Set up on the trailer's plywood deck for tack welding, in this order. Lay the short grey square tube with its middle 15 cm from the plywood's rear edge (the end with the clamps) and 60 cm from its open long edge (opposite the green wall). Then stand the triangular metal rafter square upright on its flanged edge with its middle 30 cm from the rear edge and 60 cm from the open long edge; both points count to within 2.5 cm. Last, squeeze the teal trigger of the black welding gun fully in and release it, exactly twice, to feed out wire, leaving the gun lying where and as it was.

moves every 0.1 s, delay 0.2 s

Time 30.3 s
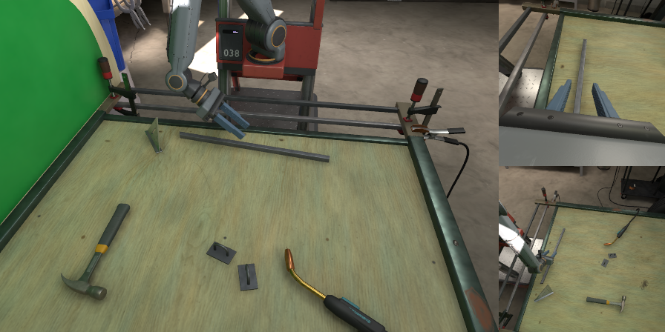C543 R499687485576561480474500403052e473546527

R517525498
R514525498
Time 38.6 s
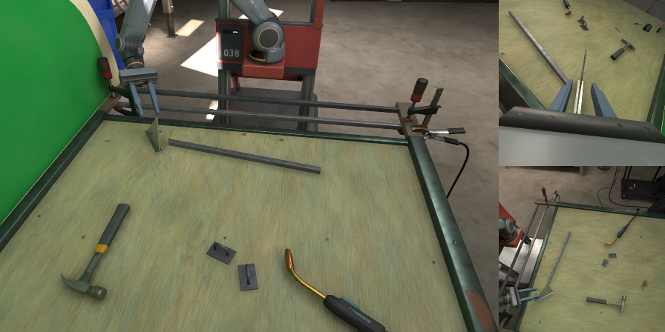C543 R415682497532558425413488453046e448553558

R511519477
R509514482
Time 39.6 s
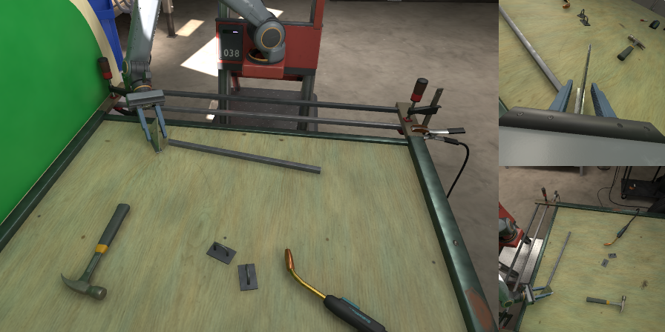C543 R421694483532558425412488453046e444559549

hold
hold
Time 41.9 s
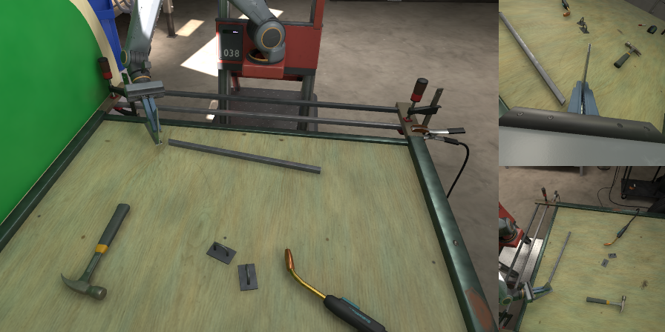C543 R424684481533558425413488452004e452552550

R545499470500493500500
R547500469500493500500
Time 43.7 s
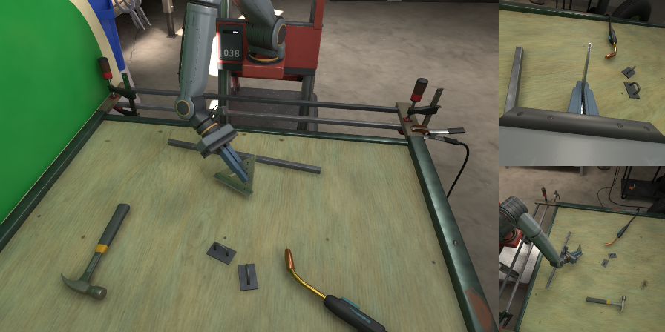C543 R501691427561558446441488420004e481555506

hold
hold
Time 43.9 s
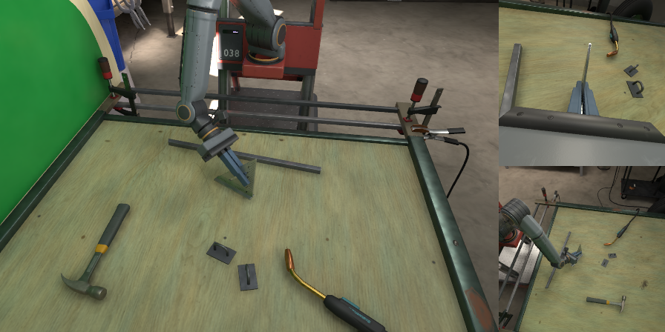C543 R501694427561557446441488420004e480557504

R499501500500500501538
hold
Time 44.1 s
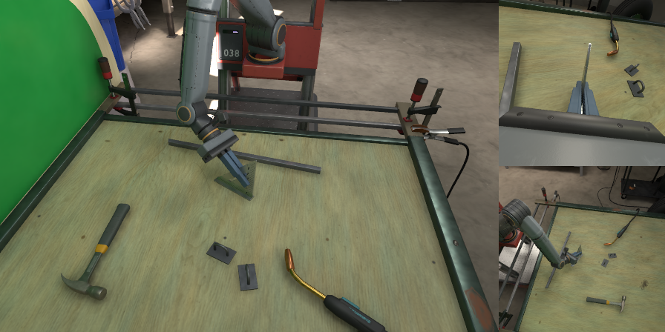C543 R501694427561557445441488421004e480557504

R500501500500500500500
hold
hold
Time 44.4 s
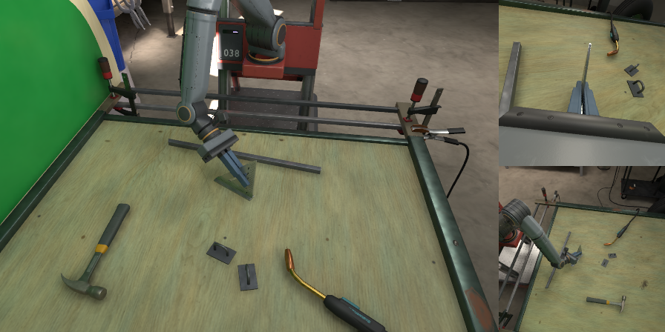C543 R501694427561558445441487420013e480557504

hold
R500499500
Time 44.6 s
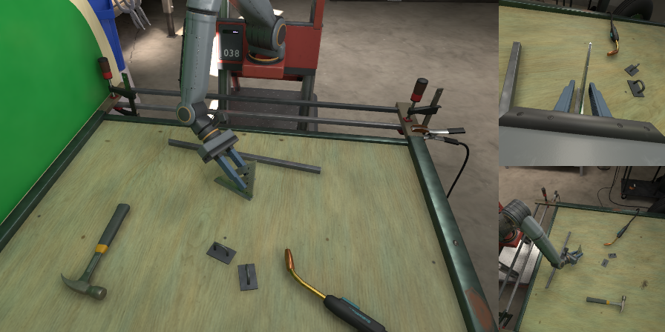C543 R501694427561557445441488421042e480557504

R500491501
R501481502
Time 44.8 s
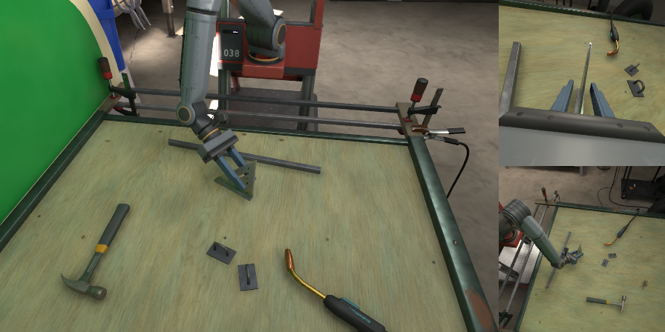C543 R501694427561558445441488421042e480557504

R502468503
R503458504
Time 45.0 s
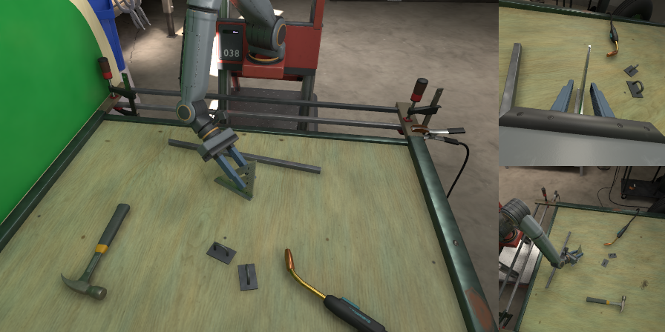C543 R501692427561558445441488421042e480556505

R504449505
R506447502
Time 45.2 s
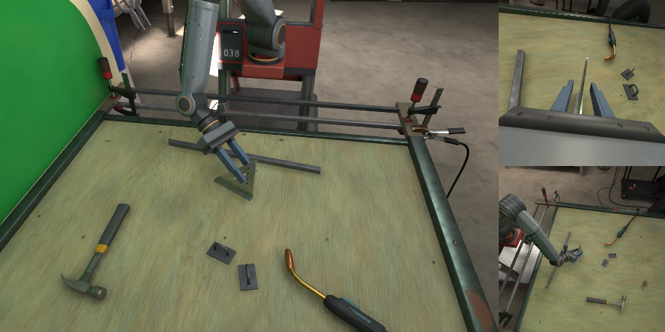C543 R502684428561558445441487421042e483552509

R513457488500500499500
R520471472500500498530
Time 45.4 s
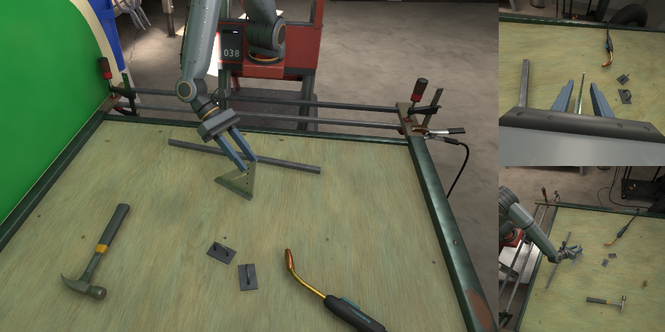C543 R503670429561558445440487421042e490543520

R525490459501500498500
R526505454500500498500
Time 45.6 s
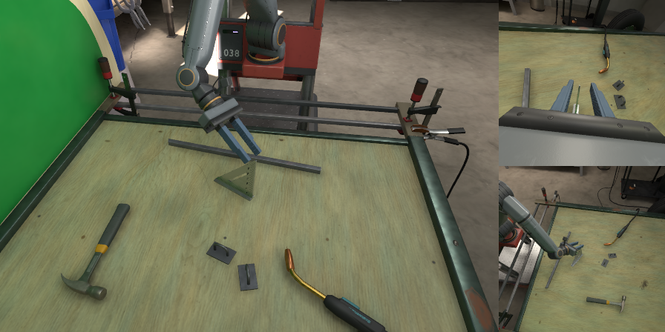C543 R506665425561558445440488421042e492541521

R527512452500501497500
R526513451500501497500
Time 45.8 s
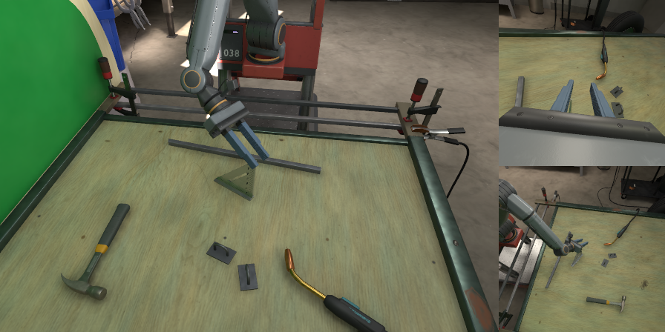C543 R511664416562557446440489420047e494542519

R526513450500501497500
R526513451
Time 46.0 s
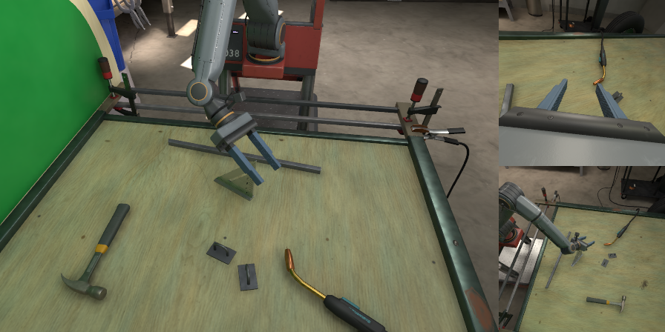C543 R518667403563556446440491421072e496549508

R527513450500501498500
R526513450500501497500
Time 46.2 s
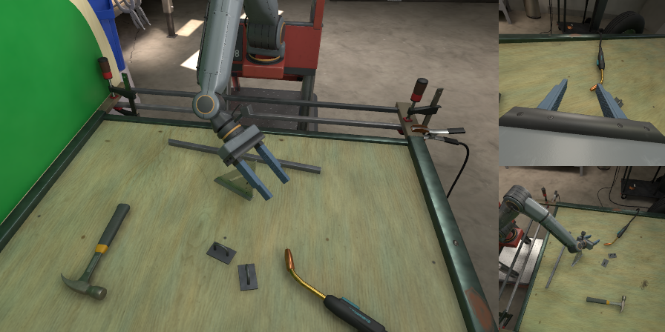C543 R523670392564555446440493421072e498554500

R526514450500501497500
R526513451500501498500
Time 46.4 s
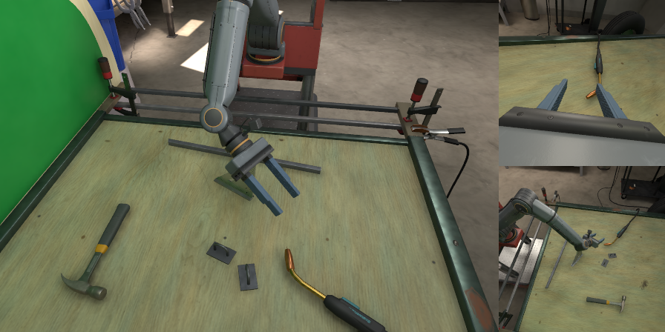C543 R527672384564555446439494421072e499557497

R526512451500502498500
R527513449500502497500
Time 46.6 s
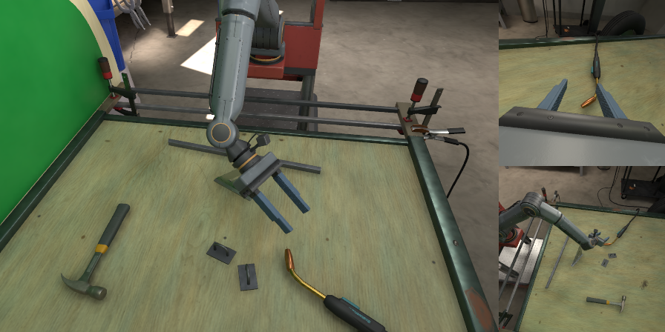C543 R533674374565554447439495421072e501564490

R527513449500501497500
R526514450500501498500
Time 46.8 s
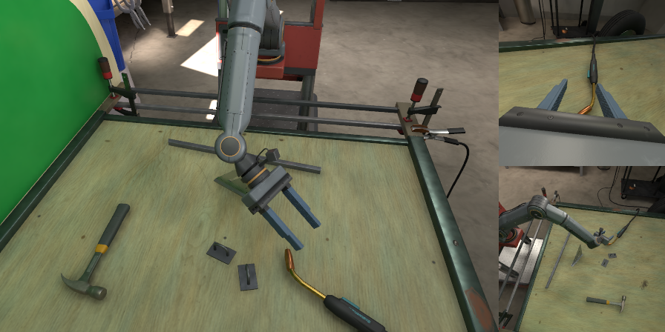C543 R538677363566553446438497421072e503570484

R524512453500501498500
R521511459499501498500
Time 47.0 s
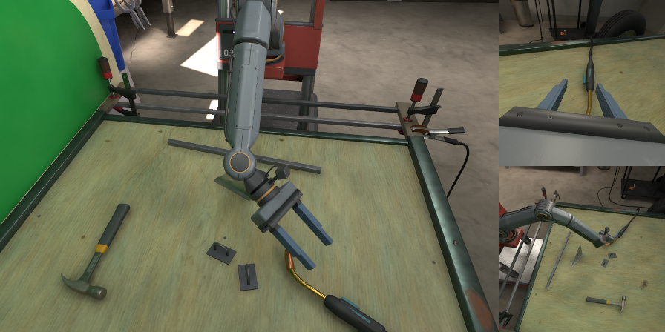C543 R545680350567552447438499421072e507584475

R516509468499501498500
R511506478
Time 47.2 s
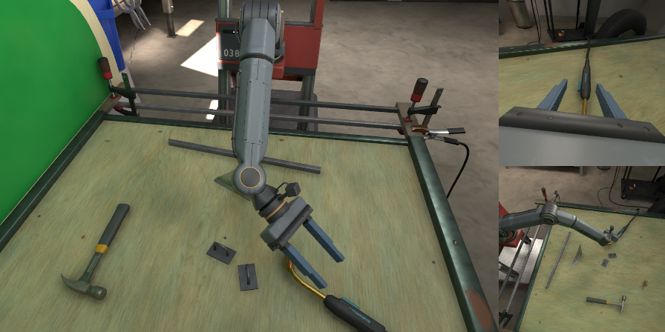C543 R549682343567552447438499421072e508589473

R504503489
R500502496
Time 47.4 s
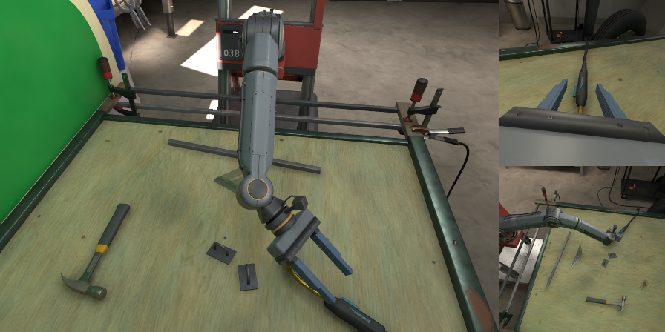C543 R552683337568551447438500421072e510598469

hold
hold
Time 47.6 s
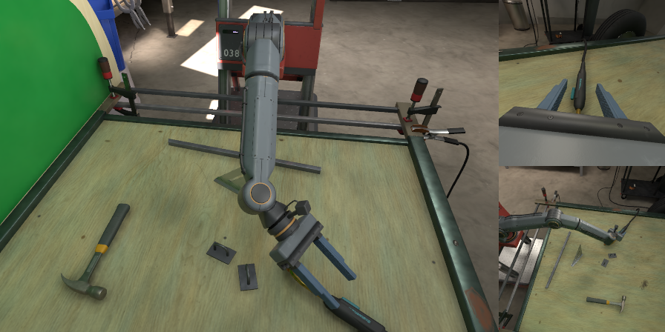C543 R553684335568550446438500422072e511601468

R503507498
R506515496
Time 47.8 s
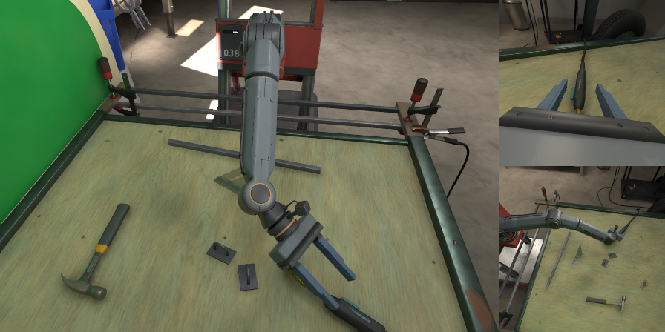C543 R552684335567550446438500422072e511602468

R510526494
R512531493
